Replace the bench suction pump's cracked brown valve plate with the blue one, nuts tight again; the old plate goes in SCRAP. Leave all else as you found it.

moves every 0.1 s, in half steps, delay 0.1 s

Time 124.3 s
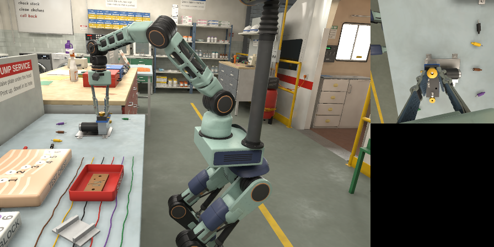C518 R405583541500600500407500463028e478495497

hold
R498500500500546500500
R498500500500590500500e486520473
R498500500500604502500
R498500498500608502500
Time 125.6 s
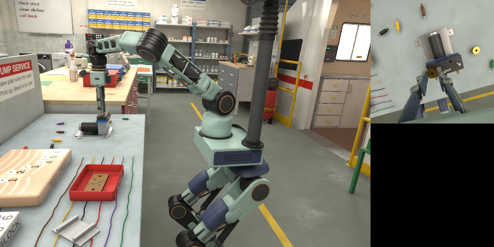C518 R405583542500600500503500600028e470508485

R498502498502606500500
R498502498502606500500
R498502498502606500500e487532482
R498502498502608500500
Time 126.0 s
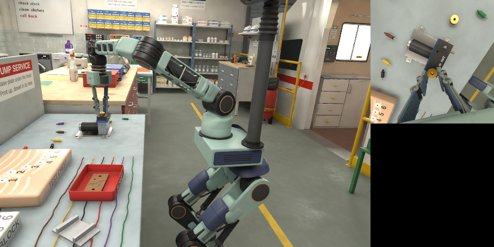C518 R405583542500600500574500567028e468514481

R498502498502608500500
R500502498502608500500
R500502498500608500500e487532490
R500502498500604500500
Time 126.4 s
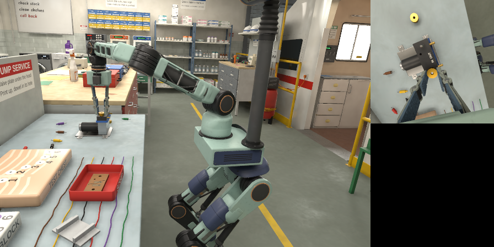C518 R405583542500600500600500493028e465520479

R500502500500566500500
hold
hold
R502502500500502498500
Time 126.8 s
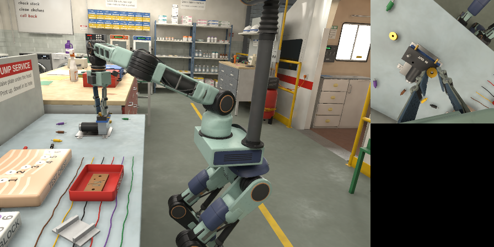C518 R404583541500600500585501447028e463524477

hold
hold
R504502501498532500500
R504502501498558500500
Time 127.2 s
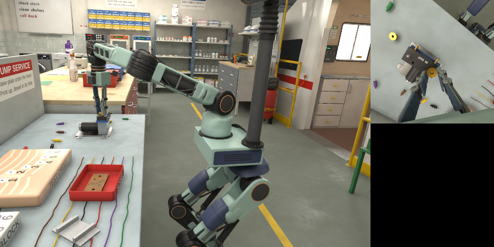C518 R404583541500600500584500446028e463524477

R504502501500546500500
R504502501500518498500
hold
hold
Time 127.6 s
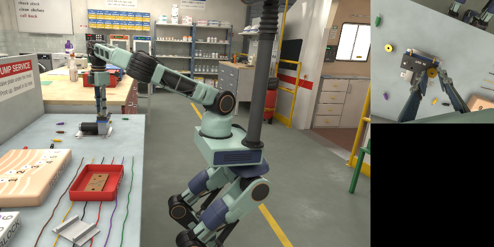C518 R404583542499600500567500425029e463526477

R500500500500500500500
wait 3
R500500500500500500521
hold
hold
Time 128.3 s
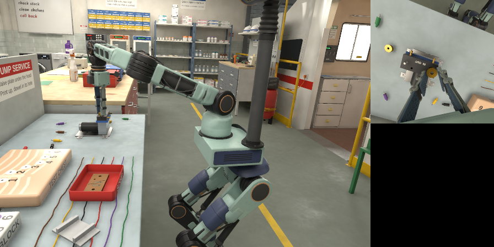C518 R404583542500600500567500425034e463526477

hold
hold
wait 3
R502486500500502498500
R502472502500500498500
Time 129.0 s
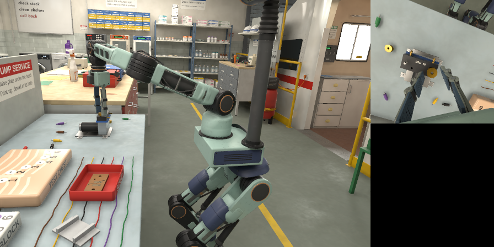C518 R404583542500600500566500425050e463526477

R499464516500492500500
R497466532498478500500
R493480558498448500500
R492496578500420500500
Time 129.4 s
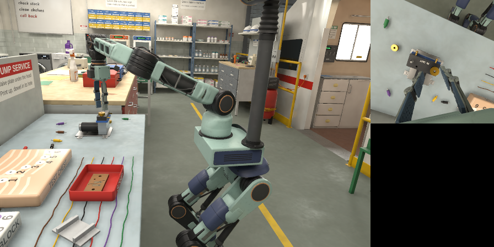C518 R404576545500600500572500431050e462522482

R491510586500404500500
R489520583498400500500e483500570
R489528581498398500500
R489534579500398500500
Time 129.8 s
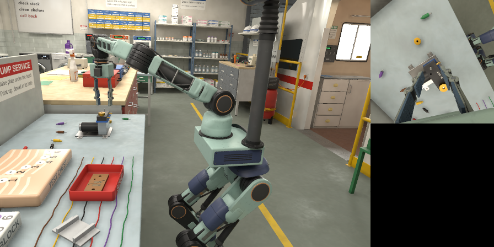C518 R402578563501600500600499491050e459520498

R490540573500398502500
R491546569500398502500
R492556564500404502500
R493562556500414502500
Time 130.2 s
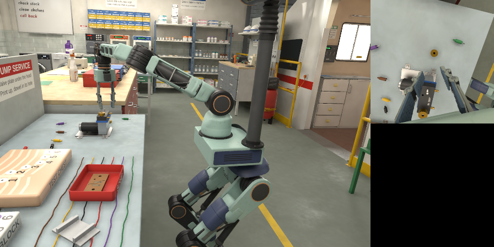C518 R400585577501600499583500555050e456522513

R496556536502444502500
R499544518502474500500
R499524504
R500508502500498500500
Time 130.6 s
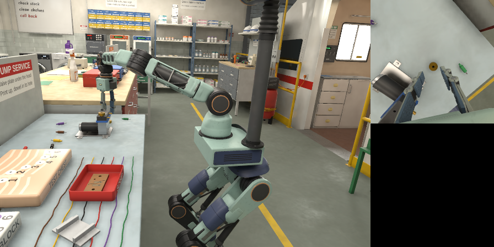C518 R399597587500600500544500590050e454526520

hold
hold
R497520504
R496540510
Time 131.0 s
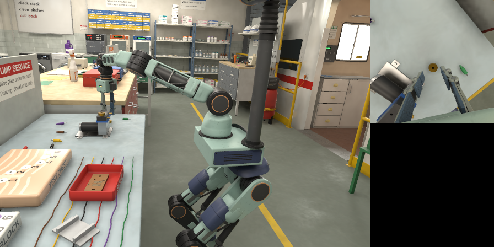C518 R399599588500600500542500591050e454526520

R497542508e490528500
R500530502e492520497
R500516498
hold
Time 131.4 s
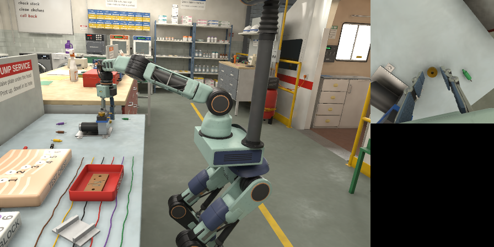C518 R398607589500600500542500591050e452531521

R500500500
R500500500500500500474
hold
hold
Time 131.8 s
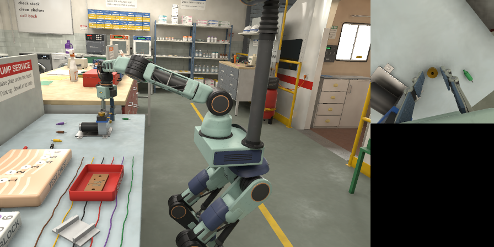C518 R398608589500600500542500591050e452531521

hold
hold
hold
R500500500500500500494
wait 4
R500494500
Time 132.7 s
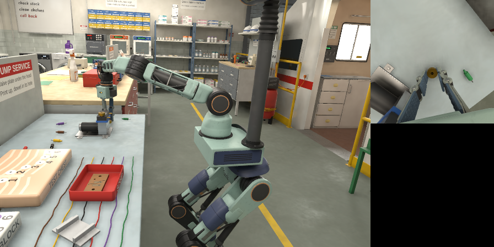C518 R398608589500600500542500591029e452531521

R500486500500496500500
R502462490500470500500
R503442480500440500500
R504438472500414500500
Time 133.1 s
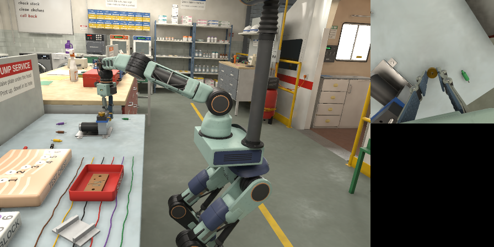C518 R398602588500600500527500596029e453529520

R505448468500400500500
R505452466498394500500
R508450465498388500500
R508452465500390498500
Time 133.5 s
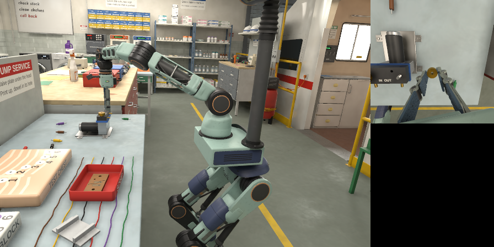C518 R400592581499600500462500593029e458518516

R508454461500390498500
R507456459498390498500
R507460459498396500500
R507472459500420500500e526468478
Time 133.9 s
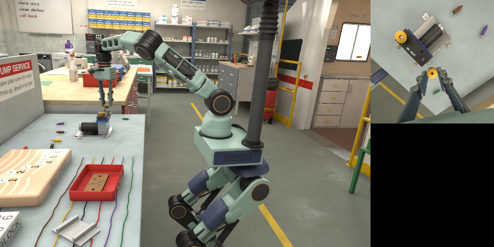C518 R401582573500600500405500533029e464507512

R506484460500446500500
R506494477500474498500
hold
R500500500498500500500
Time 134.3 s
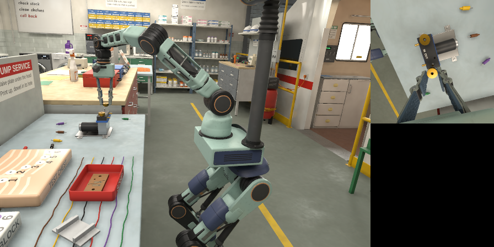C518 R403578565500600500401500489029e469502508

hold
R500500500500500500500
R499500496
R497502491
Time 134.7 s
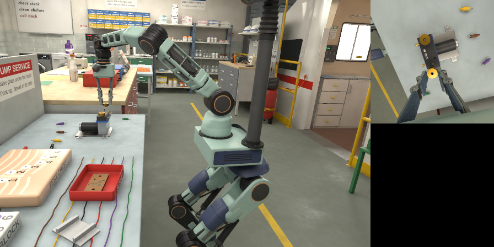C518 R403578565500600500401500489029e469502508

R496502489
R496502489
R496502489
R498504489
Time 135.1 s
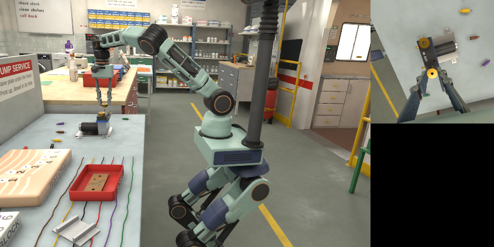C518 R402578563500600500401500489029e469502507

R497506491
R499508496
R498510500
R500510500
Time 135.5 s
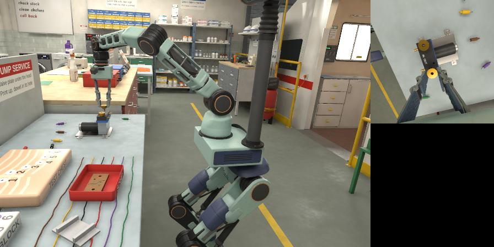C518 R402580561500600500401500489029e469502506

R500510500
R500512498
R498512500
R498510500
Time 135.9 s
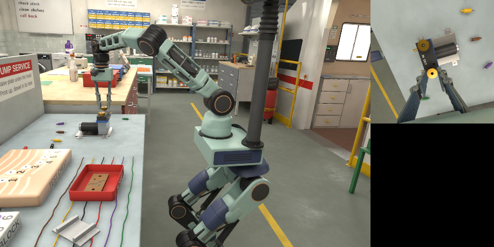C518 R402582561500600500401500489029e468503506

R498506500
R498500500
hold
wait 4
R498502500500548500500
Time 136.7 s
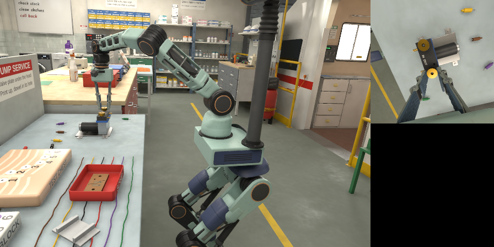C518 R402583561500600500401500489029e468503506

R498504500500596500500
R498504500502612500500
R498504498502614500500
R498504498502614502500
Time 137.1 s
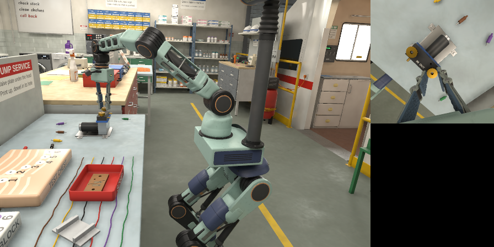C518 R402583561500600500411500545029e466506503

R498504498502616502500e483528477
R498504498500616500500
R498504498500614500500
R498504498502614500500
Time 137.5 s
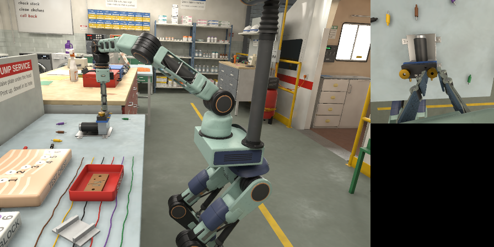C518 R402583561500600500477500597029e463511500

R498504498502618500500
R498504498502616500500
R498504498500616500500e488530486
R499504496500616500500
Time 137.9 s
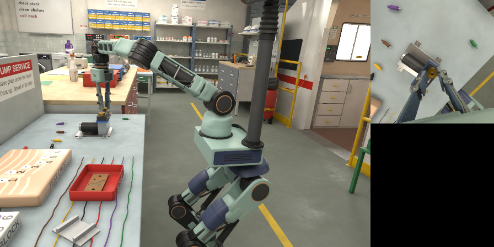C518 R402583561500600500559500580029e461516497

R499504496500616500500
R499506496500614500500
R499506496500614500500e487530492
R499506496500616500500
